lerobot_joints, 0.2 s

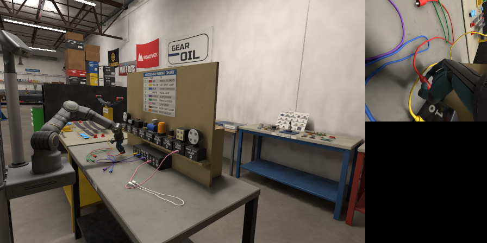R joints -55 51 -57 98 79 52 -137, 539 126 912, 38 -32 -87, 1 94 -34, 3, tips 14 28 90, 15 49 92, 5 38 53. Torso joints 581. Base. Camera -20 -1224 1383, 63 76 -15, 77 -64 4
{"j1.pos": -54.5, "j2.pos": 50.8, "j3.pos": -57.1, "j4.pos": 97.8, "j5.pos": 79.0, "j6.pos": 52.4, "j7.pos": -137.2, "grip.pos": 4, "thumb_x.pos": 13.6, "thumb_y.pos": 27.6, "thumb_z.pos": 89.5, "index_x.pos": 15.2, "index_y.pos": 49.0, "index_z.pos": 92.1, "middle_x.pos": 5.0, "middle_y.pos": 37.8, "middle_z.pos": 52.7, "t1.pos": 581.2, "forward.pos": 0.0, "left.pos": 0.0, "turn_left.pos": 0.0}

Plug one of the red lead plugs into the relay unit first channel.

{"j1.pos": -48.1, "j2.pos": 56.0, "j3.pos": -56.3, "j4.pos": 87.8, "j5.pos": 74.9, "j6.pos": 60.1, "j7.pos": -130.0, "grip.pos": 0, "thumb_x.pos": 14.6, "thumb_y.pos": 36.6, "thumb_z.pos": 86.5, "index_x.pos": 17.2, "index_y.pos": 37.9, "index_z.pos": 85.7, "middle_x.pos": 5.0, "middle_y.pos": 37.8, "middle_z.pos": 52.7, "t1.pos": 581.2, "forward.pos": 0.0, "left.pos": -0.2, "turn_left.pos": 0.0}
